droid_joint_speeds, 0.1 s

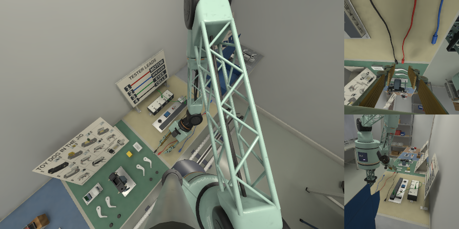R joints -50 69 141 -86 -38 136, 72 373 83, -69 13 -71, -18 -98 0, 50. Torso joints 334. Base. Head 42 66. Camera 25 250 940, 30 27 -91, 67 -74 0

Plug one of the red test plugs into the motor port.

[-0.02, 0.01, 0.01, 0.05, -0.01, -0.05, 0.72, 0.000, 0.000, 0.000, 0.00, 0.00, 0.00]
